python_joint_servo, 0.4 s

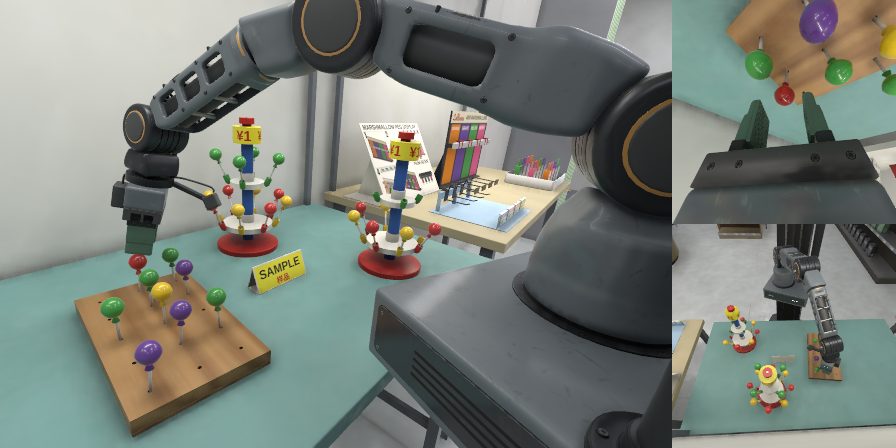R joints -36 67 53 11 51 -50, 558 402 116, 4 21 -98, -99 16 0, 44. Torso joints 536. Base. Camera -72 400 365, 81 -49 -34, -49 -87 7
arm.servo_j([-0.635, 1.173, 0.927, 0.190, 0.895, -0.878])
arm.gripper.move(0.044)
torso.move(0.536)
base.move(0.000, 0.000, 0.000)

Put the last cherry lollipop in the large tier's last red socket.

arm.servo_j([-0.639, 1.203, 0.900, 0.191, 0.890, -0.875])
